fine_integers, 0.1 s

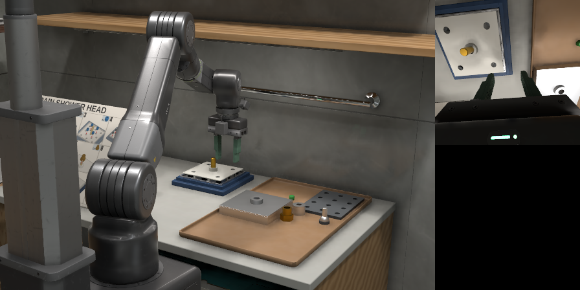R 696 145 112, 0 0 -100, 1 -100 0, 51. Base. Camera -892 -849 677, 81 52 -27, 55 -84 1
69568,14453,11234,31404,198,-20,5123,0,0,0

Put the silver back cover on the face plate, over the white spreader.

66786,9896,10822,31388,195,-62,5124,1,3,-2
